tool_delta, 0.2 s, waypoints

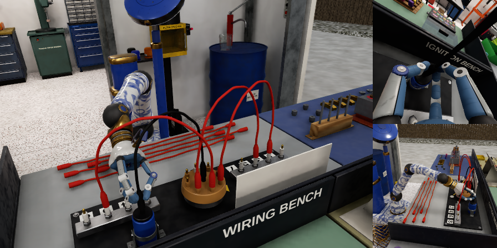R -134 441 506, 31 46 -83, -94 -1 -35, 7, tips 0 -19 146, 7 5 145, -4 6 143. Base. Camera 592, -2 45 89, 100 4 0

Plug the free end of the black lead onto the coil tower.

R496499505498493499517t500529481i469479470m522478477 B500500500
